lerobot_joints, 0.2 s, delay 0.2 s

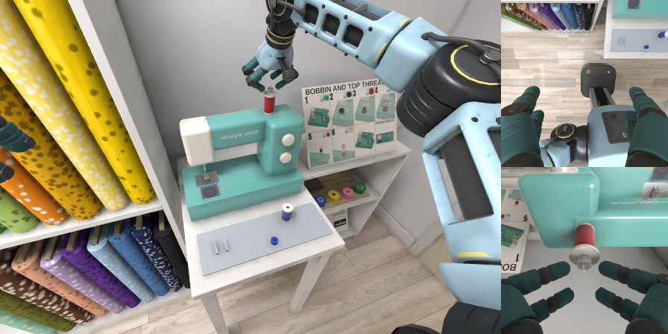R joints 117 29 -103 55 -82 82 114, 668 -248 334, 42 -1 -91, 0 100 -1, 29, tips 19 -23 109, 19 23 109, -19 21 109, -19 -21 109. L joints -4 144 52 99 -25 107 -41, 302 173 467, 0 0 -100, 0 -100 0, 112, tips 19 66 131, 19 -66 131, -19 -66 131, -19 66 131. Torso joints 593. Base. Head -18 42. Camera 133 -26 560, 70 -23 -67, -31 -95 0
{"right_j1.pos": 117.4, "right_j2.pos": 29.3, "right_j3.pos": -103.0, "right_j4.pos": 54.9, "right_j5.pos": -82.0, "right_j6.pos": 81.8, "right_j7.pos": 114.3, "right_grip.pos": 26, "right_thumb_x.pos": 18.6, "right_thumb_y.pos": -22.7, "right_thumb_z.pos": 108.5, "right_index_x.pos": 18.6, "right_index_y.pos": 22.9, "right_index_z.pos": 108.7, "right_middle_x.pos": -18.6, "right_middle_y.pos": 20.6, "right_middle_z.pos": 108.7, "right_ring_x.pos": -18.6, "right_ring_y.pos": -20.5, "right_ring_z.pos": 108.8, "left_j1.pos": -3.6, "left_j2.pos": 144.3, "left_j3.pos": 51.7, "left_j4.pos": 98.6, "left_j5.pos": -25.4, "left_j6.pos": 106.9, "left_j7.pos": -41.3, "left_grip.pos": 100, "left_thumb_x.pos": 18.6, "left_thumb_y.pos": 66.1, "left_thumb_z.pos": 131.0, "left_index_x.pos": 18.6, "left_index_y.pos": -66.1, "left_index_z.pos": 131.0, "left_middle_x.pos": -18.6, "left_middle_y.pos": -66.1, "left_middle_z.pos": 131.0, "left_ring_x.pos": -18.6, "left_ring_y.pos": 66.1, "left_ring_z.pos": 131.0, "t1.pos": 593.1, "forward.pos": 0.0, "left.pos": 0.0, "turn_left.pos": 0.0, "pan.pos": -18.0, "tilt.pos": 42.0}

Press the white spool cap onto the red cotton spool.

{"right_j1.pos": 124.2, "right_j2.pos": 38.0, "right_j3.pos": -101.9, "right_j4.pos": 67.9, "right_j5.pos": -81.5, "right_j6.pos": 87.3, "right_j7.pos": 118.5, "right_grip.pos": 24, "right_thumb_x.pos": 18.5, "right_thumb_y.pos": -22.3, "right_thumb_z.pos": 108.5, "right_index_x.pos": 18.6, "right_index_y.pos": 22.1, "right_index_z.pos": 108.6, "right_middle_x.pos": -18.6, "right_middle_y.pos": 20.2, "right_middle_z.pos": 108.6, "right_ring_x.pos": -18.6, "right_ring_y.pos": -20.1, "right_ring_z.pos": 108.5, "left_j1.pos": -3.6, "left_j2.pos": 144.3, "left_j3.pos": 51.7, "left_j4.pos": 98.7, "left_j5.pos": -25.4, "left_j6.pos": 106.9, "left_j7.pos": -41.3, "left_grip.pos": 100, "left_thumb_x.pos": 18.6, "left_thumb_y.pos": 66.1, "left_thumb_z.pos": 131.0, "left_index_x.pos": 18.6, "left_index_y.pos": -66.1, "left_index_z.pos": 131.0, "left_middle_x.pos": -18.6, "left_middle_y.pos": -66.1, "left_middle_z.pos": 131.0, "left_ring_x.pos": -18.6, "left_ring_y.pos": 66.1, "left_ring_z.pos": 131.0, "t1.pos": 593.1, "forward.pos": -0.1, "left.pos": 0.0, "turn_left.pos": 0.0, "pan.pos": -18.0, "tilt.pos": 42.0}
